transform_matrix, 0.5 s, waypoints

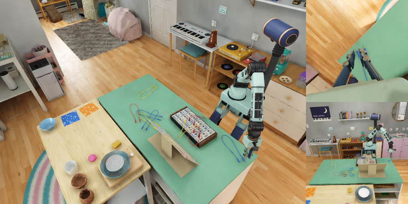R 391 384 91, 7 13 -99, 87 -49 -1, 19. Base. Camera 1300 633 1342, -40 -61 -68, -80 59 -6
matrix: 0.481 0.874 0.065 0.391 0.864 -0.486 0.130 0.384 0.145 -0.006 -0.989 0.091; gripper: 0.019
base: 0.000 0.000 0.000

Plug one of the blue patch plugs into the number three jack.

matrix: 0.417 0.906 0.068 0.389 0.892 -0.422 0.159 0.390 0.173 -0.006 -0.985 0.071
